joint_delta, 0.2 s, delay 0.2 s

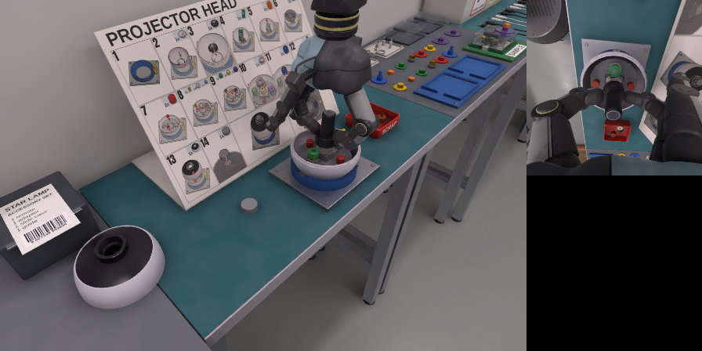R joints 77 48 53 109 -51 51 10, 555 -383 81, -1 0 -100, 99 -10 -1, 31, tips 0 -29 158, 30 101 174, 0 25 160, -30 96 176. Torso joints 479. Camera 313 72 439, 49 -57 -66, -78 -62 -4

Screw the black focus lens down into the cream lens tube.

R443448407503590444885485t500504498i500506496m500493498r500500500 T499
